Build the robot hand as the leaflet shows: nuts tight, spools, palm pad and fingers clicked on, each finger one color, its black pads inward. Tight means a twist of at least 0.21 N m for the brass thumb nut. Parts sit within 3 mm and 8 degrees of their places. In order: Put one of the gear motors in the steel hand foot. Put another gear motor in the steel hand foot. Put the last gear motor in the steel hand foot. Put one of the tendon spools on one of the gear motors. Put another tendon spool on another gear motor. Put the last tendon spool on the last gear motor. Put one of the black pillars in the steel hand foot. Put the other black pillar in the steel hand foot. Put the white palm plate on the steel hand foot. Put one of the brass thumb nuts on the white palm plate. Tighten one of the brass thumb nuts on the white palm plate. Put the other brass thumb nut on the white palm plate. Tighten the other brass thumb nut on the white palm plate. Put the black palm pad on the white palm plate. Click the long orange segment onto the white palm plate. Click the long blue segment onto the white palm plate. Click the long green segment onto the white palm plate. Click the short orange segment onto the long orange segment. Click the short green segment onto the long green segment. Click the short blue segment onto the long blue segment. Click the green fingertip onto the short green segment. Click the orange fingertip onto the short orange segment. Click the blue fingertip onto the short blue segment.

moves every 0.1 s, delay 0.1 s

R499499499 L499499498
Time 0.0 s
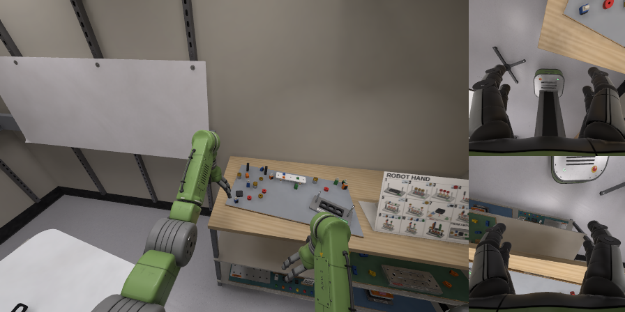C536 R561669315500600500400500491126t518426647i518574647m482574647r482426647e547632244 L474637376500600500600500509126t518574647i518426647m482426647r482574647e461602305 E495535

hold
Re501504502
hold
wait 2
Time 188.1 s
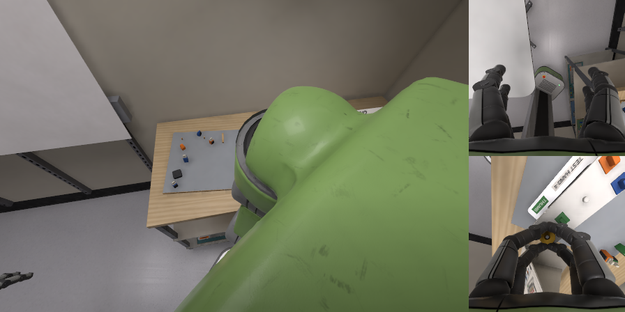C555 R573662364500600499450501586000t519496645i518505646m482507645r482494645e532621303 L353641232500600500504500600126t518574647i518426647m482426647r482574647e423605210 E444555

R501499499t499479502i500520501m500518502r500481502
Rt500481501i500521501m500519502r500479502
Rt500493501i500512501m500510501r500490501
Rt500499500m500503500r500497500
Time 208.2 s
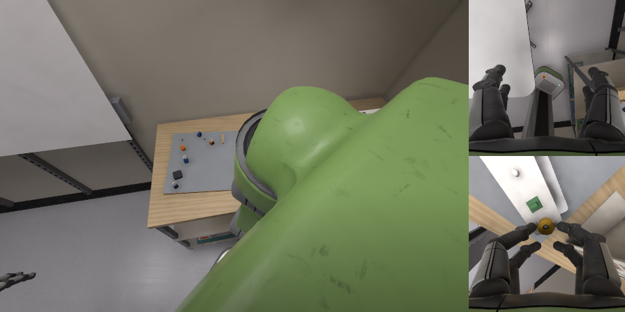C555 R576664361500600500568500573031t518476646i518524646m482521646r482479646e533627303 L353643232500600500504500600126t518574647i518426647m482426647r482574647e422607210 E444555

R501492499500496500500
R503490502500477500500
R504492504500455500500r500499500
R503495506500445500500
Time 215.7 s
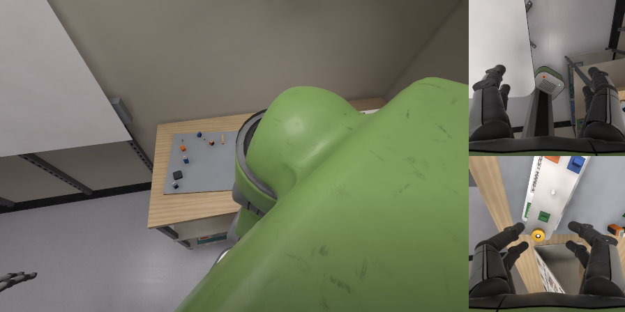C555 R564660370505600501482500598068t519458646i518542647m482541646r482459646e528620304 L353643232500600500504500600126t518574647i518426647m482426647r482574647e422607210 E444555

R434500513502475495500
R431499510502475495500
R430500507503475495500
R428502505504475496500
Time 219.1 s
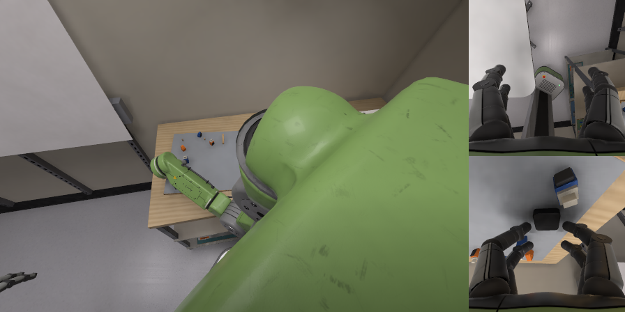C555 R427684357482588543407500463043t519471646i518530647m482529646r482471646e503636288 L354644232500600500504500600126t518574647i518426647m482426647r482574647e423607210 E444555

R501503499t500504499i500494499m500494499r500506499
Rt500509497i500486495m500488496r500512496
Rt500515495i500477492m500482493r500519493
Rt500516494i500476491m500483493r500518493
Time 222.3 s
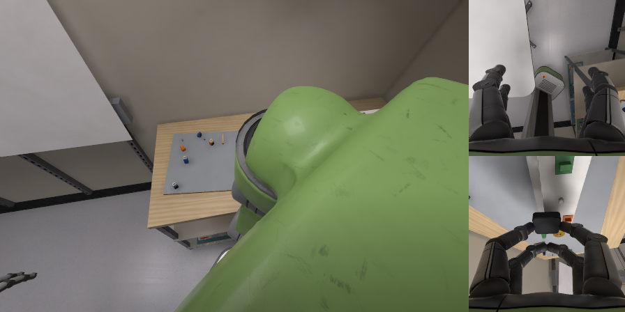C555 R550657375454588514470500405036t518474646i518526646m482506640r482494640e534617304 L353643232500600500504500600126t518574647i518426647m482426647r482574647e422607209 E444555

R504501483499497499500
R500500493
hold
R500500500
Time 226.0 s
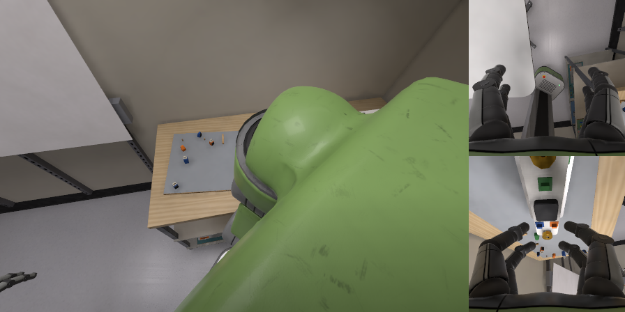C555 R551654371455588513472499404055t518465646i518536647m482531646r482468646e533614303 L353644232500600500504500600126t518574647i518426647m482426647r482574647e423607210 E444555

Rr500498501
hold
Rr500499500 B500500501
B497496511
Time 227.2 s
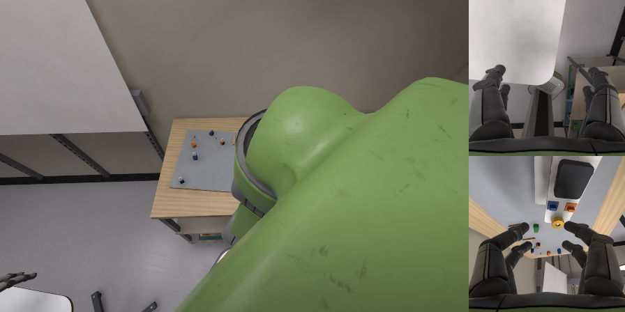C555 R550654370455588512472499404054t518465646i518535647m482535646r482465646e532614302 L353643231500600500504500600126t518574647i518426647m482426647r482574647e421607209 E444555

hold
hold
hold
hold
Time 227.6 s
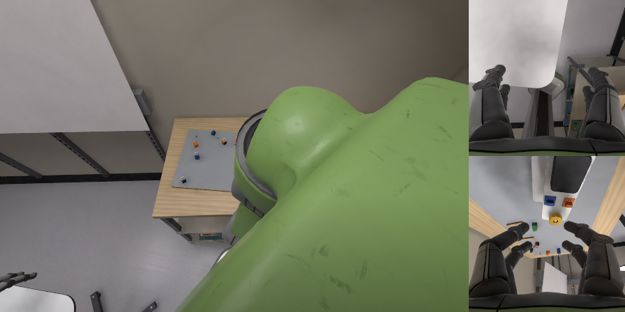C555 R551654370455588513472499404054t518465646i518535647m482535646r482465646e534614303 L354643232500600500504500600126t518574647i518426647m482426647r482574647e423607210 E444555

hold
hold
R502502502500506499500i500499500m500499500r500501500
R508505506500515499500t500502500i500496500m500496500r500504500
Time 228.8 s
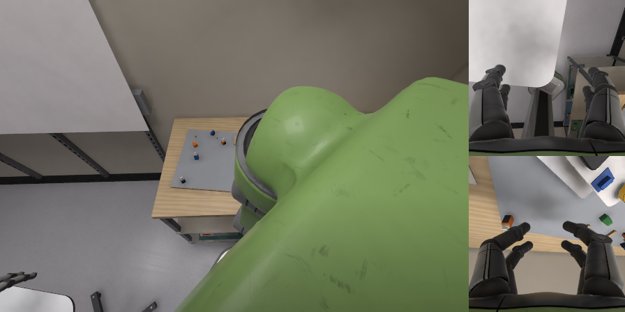C555 R573662390497593536400499494051t518466646i518534647m482533647r482466646e534629307 L353644232500600500504500600126t518574647i518426647m482426647r482574647e423607210 E444555

R530507521496548499500
R529507520496548500500
R529507519497547501500
R529507518497547501500
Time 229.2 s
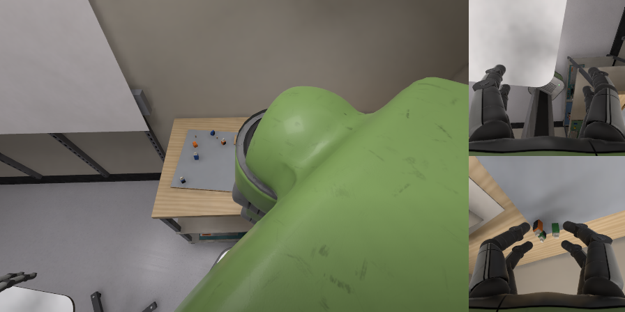C555 R584665398516595527415499553051t518466646i518534647m482533647r482466646e536627315 L353644232500600500504500600126t518574647i518426647m482426647r482574647e422607210 E444555

R528507517497546502500
R526506515498542502500
R519506510499532501500
R512505505500520501500
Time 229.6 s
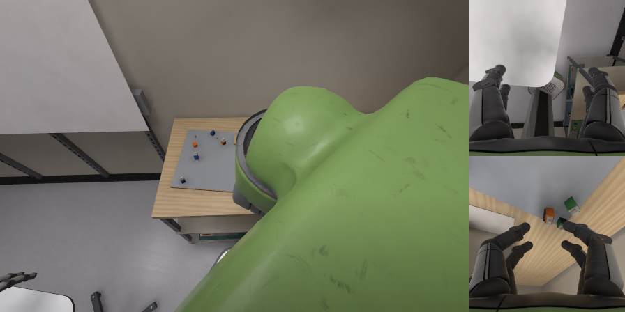C555 R596669405525596508468500595051t518466646i518534647m482533647r482466646e544616332 L353643232500600500504500600126t518574647i518426647m482426647r482574647e422607209 E444555

R505503501500510500500
hold
hold
hold
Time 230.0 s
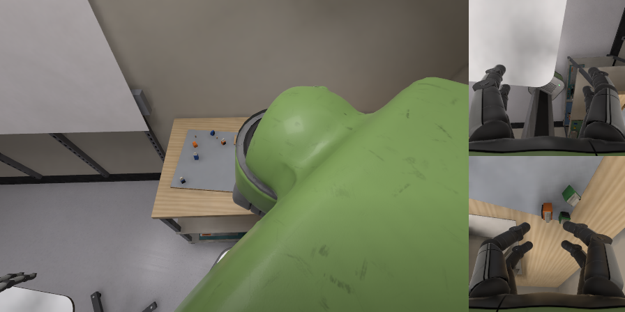C555 R597670405526597506477501597051t518466646i518534647m482533647r482466646e545614334 L353644232500600500504500600126t518574647i518426647m482426647r482574647e422607209 E444555

R500513499500501501500t500502501i500497500m500497500r500503501
R501525500500502501500t500508501i500491500m500491500r500508501
R501525499t500512500i500488500m500487500r500512500
R500517499t500513500i500488500m500487500r500513500
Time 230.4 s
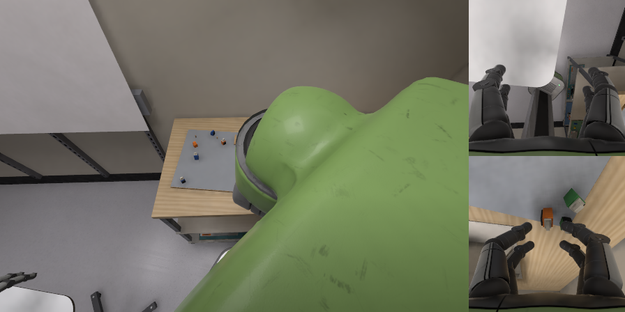C555 R597678406525597505478501598036t518474647i518526647m482526647r482473647e546614335 L353643232500600500504500600126t518574647i518426647m482426647r482574647e422607209 E444555

R499509498t500513500i500487500m500487500r500513500
R500503498t500502499i500497499m500496499r500504499
Rt500508497i500488496m500488496r500512496
Rt500514494i500481492m500481492r500519492
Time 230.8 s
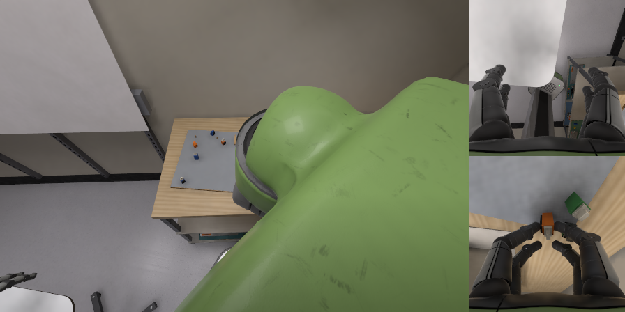C555 R597681406525597505478500598020t518482647i518518647m482516646r482483647e545615334 L353644232500600500504500600126t518574647i518426647m482426647r482574647e422607209 E444555

R500499499t500518492i500476489m500477489r500523489
Rt500517493m500485492r500515492
Rt500517493i500476489m500486493r500514493
hold
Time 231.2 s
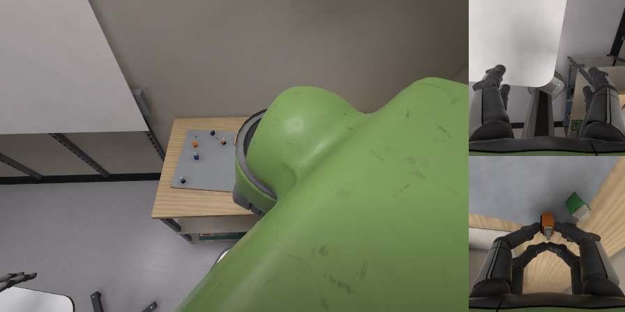C555 R597681406525597505478500598016t518485646i518516646m482505642r482494642e545615334 L353643232500600500504500600126t518574647i518426647m482426647r482574647e422607209 E444555

R500498498
hold
hold
hold
R500489499
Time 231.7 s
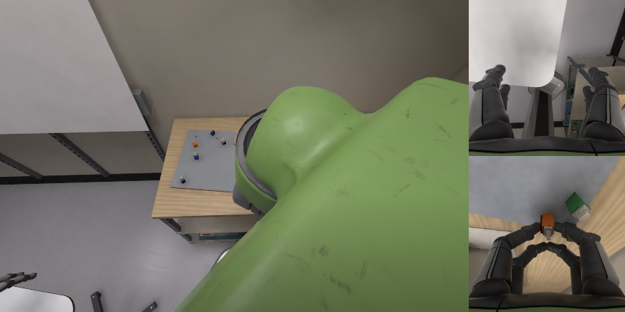C555 R597681406525597505478500598016t518485646i518516646m482505642r482494642e545615334 L353644232500600500504500600126t518574647i518426647m482426647r482574647e422607209 E444555

R499479498
R494475492501496500500
R487476484500492500500
R476475472500485500500
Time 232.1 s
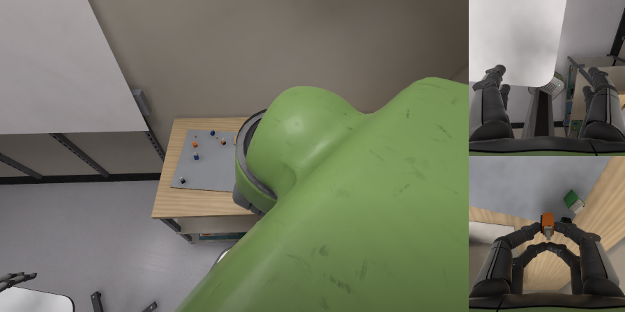C555 R595673404525597507474500597016t518485646i518517646m482505643r482494643e543618330 L353643232500600500504500600126t518574647i518426647m482426647r482574647e422607209 E444555

R465475463500478500500
R459477456499474500500
R457476453499473501500
R456476453499472501500
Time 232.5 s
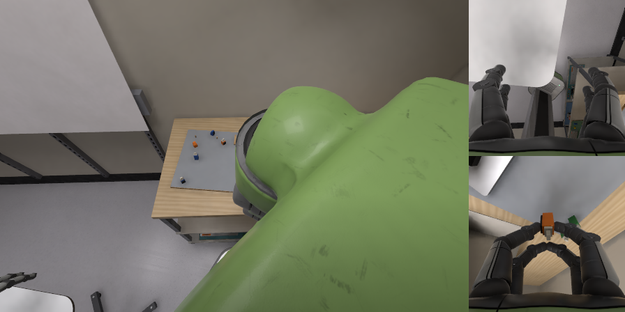C555 R581662388522596515445499583016t518485646i518516646m482505643r482494643e532628311 L353644232500600500504500600126t518574647i518426647m482426647r482574647e422607209 E444555

R457476453498472500500
R458481455498473500500
R460487458498475501500
R470494468498481501500
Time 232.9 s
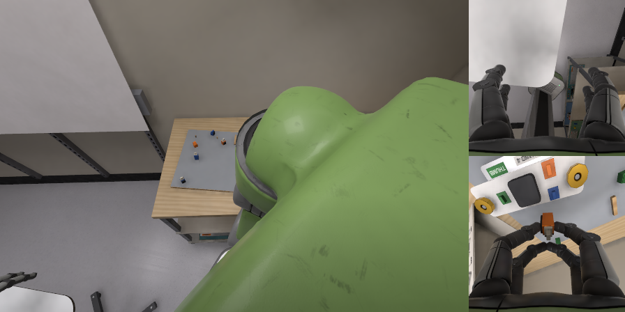C555 R562653370515596523417500555016t518485646i518516646m482505643r482494643e522629292 L353644232500600500504500600126t518574647i518426647m482426647r482574647e423607210 E444555

R481499479499488501500
R491501490499494501500
hold
hold
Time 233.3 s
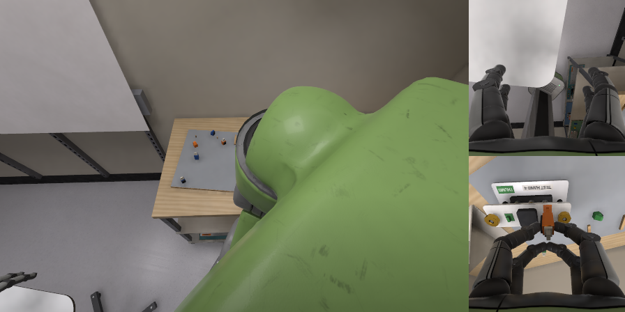C555 R555652362511596524409500541016t518485646i518516646m482505643r482494643e519629287 L353644232500600500504500600126t518574647i518426647m482426647r482574647e423607210 E444555

Re499494498 Le500501500
R501500499
hold
R501501498
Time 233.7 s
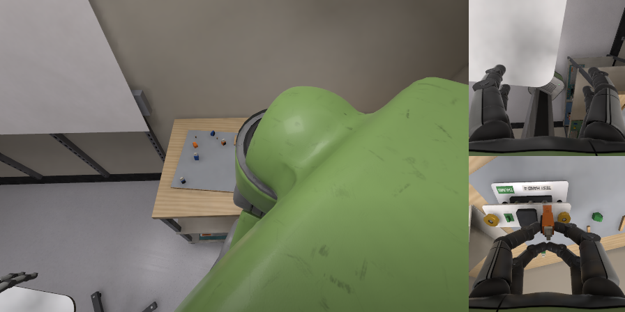C555 R555653362511597523409500541016t518485646i518516646m482505643r482494643e519629286 L353645232500600500504500600126t518574647i518426647m482426647r482574647e423608210 E444555

R501506499500502500500
R501513499500503500500
R501512499
R501509499
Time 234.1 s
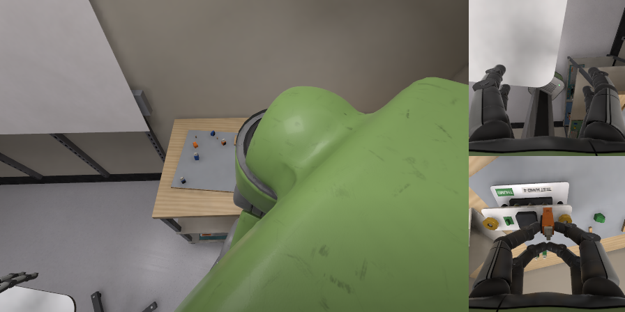C555 R555657362511597523410500544016t518485646i518516646m482505643r482494643e518630285 L353645232500600500504500600126t518574647i518426647m482426647r482574647e423608210 E444555

R501507499
R500507499
R500506499
R501504499
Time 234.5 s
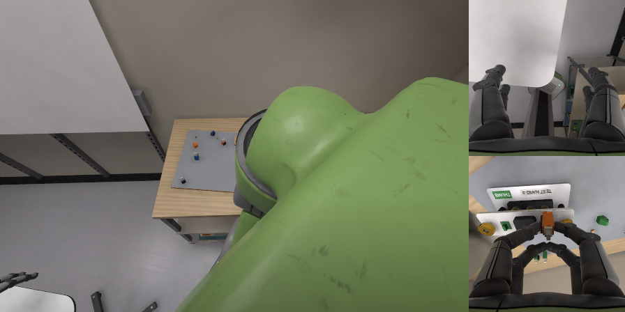C555 R555660362512597523410500544015t518485646i518516646m482505643r482494643e518632284 L353645232500600500504500600126t518574647i518426647m482426647r482574647e423608210 E444555

R501504499
hold
R500500500
R501497500
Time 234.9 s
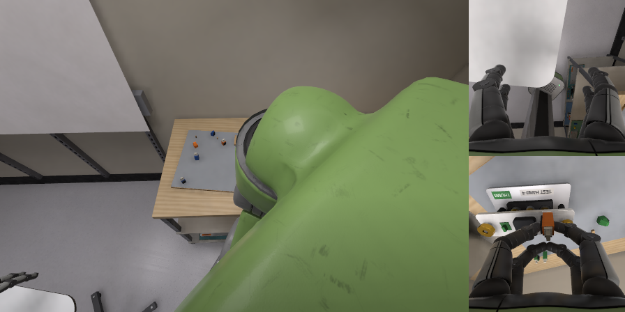C555 R555660362512597523410500544015t518485646i518516646m482505643r482494643e518632285 L353645232500600500504500600126t518574647i518426647m482426647r482574647e423608210 E444555

R501497500
hold
hold
R501498499t500513495i500482493m500490495r500510495
R501499499t500505498i500494498m500496498r500504498
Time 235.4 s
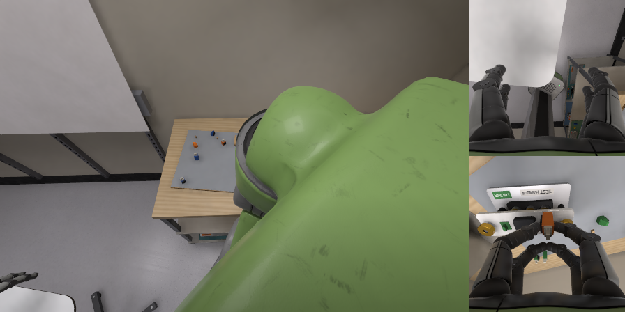C555 R555660362511597523410500544016t518484646i518516646m482505643r482494643e518631284 L353645232500600500504500600126t518574647i518426647m482426647r482574647e423608210 E444555

R501498499t500499500i500501500m500501500r500499500
R501495499t500499500m500501500r500499500
R500482499t500498500i500501500m500502500r500498500
R499472501t500498500i500501500m500502500r500498500
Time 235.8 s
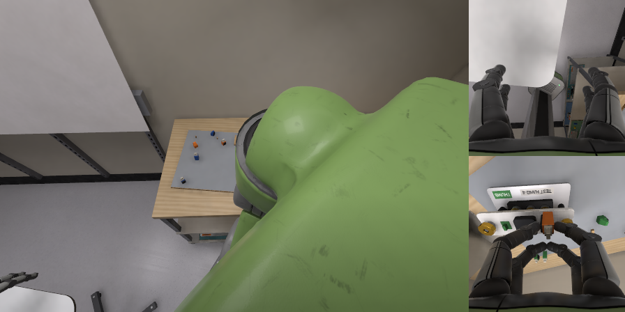C555 R555658362512597523410500544020t518483647i518519646m482507643r482492643e518630285 L353645232500600500504500600126t518574647i518426647m482426647r482574647e423608210 E444555

R494479508499495501500t500495500i500505500m500508501r500492501
R484493517498488501500t500489500i500511500m500517503r500484503
R465504526497478501500t500485500i500515500m500522503r500479503
R447509531497470501500t500490500i500511500m500518502r500483502
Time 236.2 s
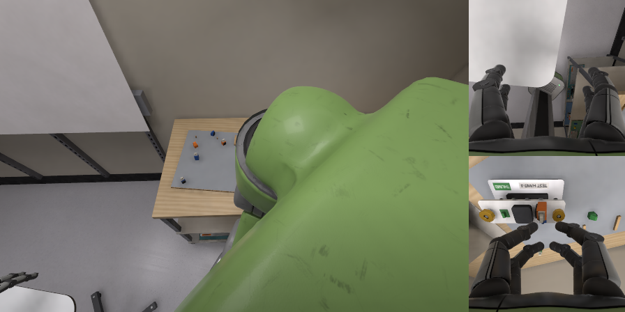C555 R549651367508597523405501532036t518474647i518526646m482518645r482481645e520627291 L353645232500600500504500600126t518574647i518426647m482426647r482574647e423608210 E444555

R435511530496465501500t500495500m500511501r500489501
R428512526496463501500
R424512521496462500500m500503500
R423512517496462500500
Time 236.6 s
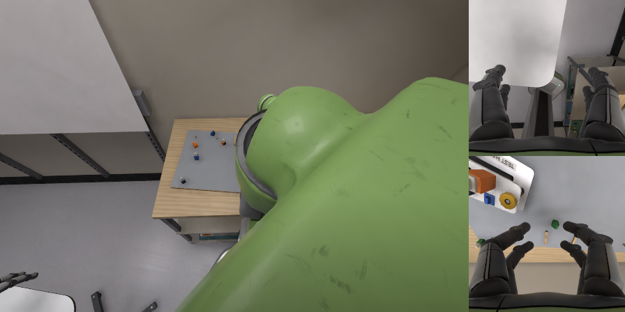C555 R520656379498599517402501482052t518466647i518534646m482532646r482467646e517625299 L353645232500600500504500600126t518574647i518426647m482426647r482574647e423608210 E444555

R423511514496462500500m500501500
R424511511497462499500
R425512507497462498500
R427512504497462498500
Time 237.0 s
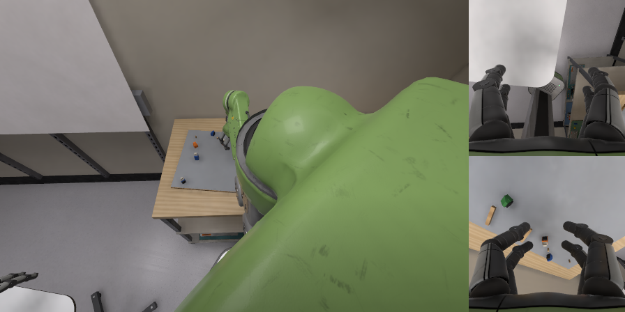C555 R488662385494600508427501432052t518466647i518534646m482534646r482467646e507622310 L354645232500600500504500600126t518574647i518426647m482426647r482574647e423608210 E444555

R429511500498462498500
R432511497499463498500
R438512493500464497500
R446512490500466497500
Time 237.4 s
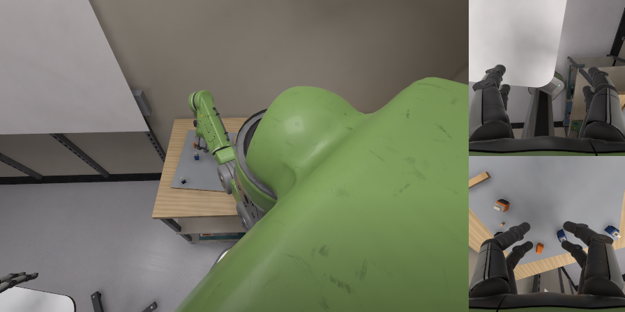C555 R458667385497600500473499404052t518466647i518534646m482534646r482467646e494618318 L354645232500600500504500600126t518574647i518426647m482426647r482574647e423608209 E444555

R463511488500474498500
R480510488500484500500
R493506492501492501500
hold
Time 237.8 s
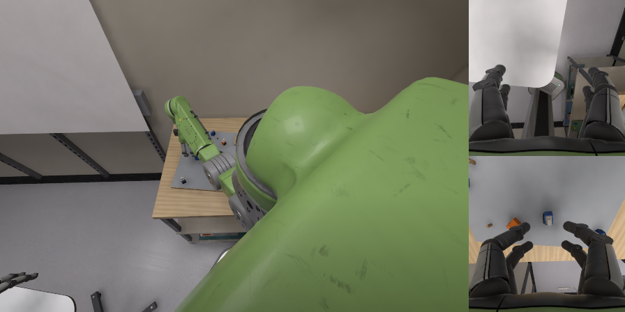C555 R444672380500600499506499400052t518466647i518534646m482534646r482467646e489618318 L354645232500600500504500600126t518574647i518426647m482426647r482574647e424608209 E444555

hold
R501500500500500500500
hold
hold
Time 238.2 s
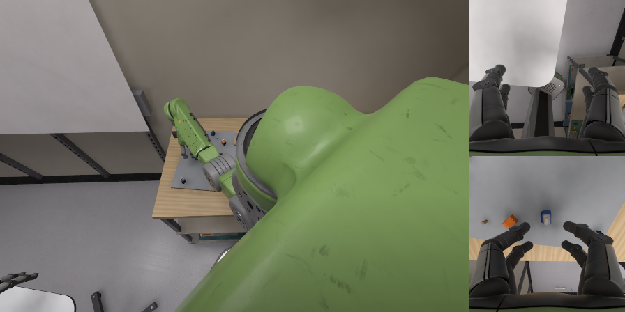C555 R444672380500600500508500400052t518466647i518534646m482534646r482467646e489618318 L354645232500600500504500600126t518574647i518426647m482426647r482574647e423608209 E444555

hold
hold
hold
R502499500
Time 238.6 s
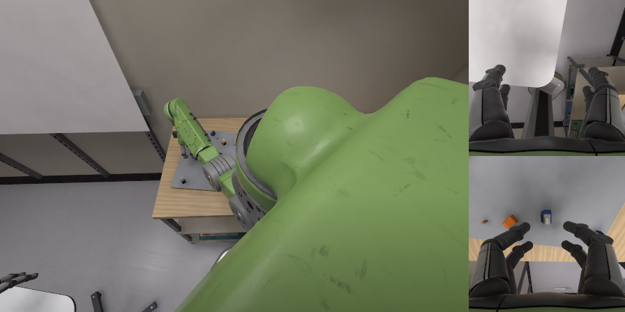C555 R444672380500600500508500400052t518466647i518534646m482534646r482467646e489618318 L354645232500600500504500600126t518574647i518426647m482426647r482574647e423608209 E444555

hold
hold
hold
R501513499t500506500i500495500m500495500r500505500
R502525499t500511500i500489500m500489500r500511500
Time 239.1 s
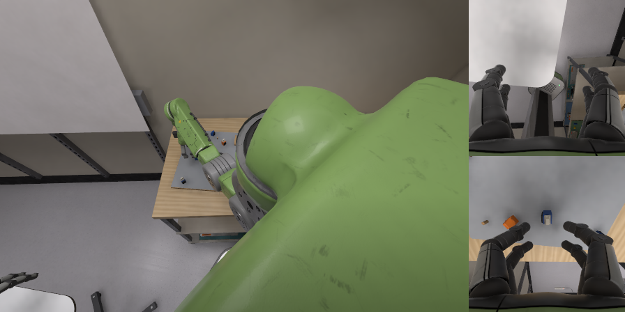C555 R444672380500600500508500400052t518466647i518534646m482534646r482467646e489618318 L354645232500600500504500600126t518574647i518426647m482426647r482574647e423608209 E444555

R502524499t500512500i500488500m500488500r500512500
R501516500t500512500i500488500m500488500r500512500
R501509499t500512500i500488500m500488500r500512500
R501504499t500505500i500490500m500493500r500505500
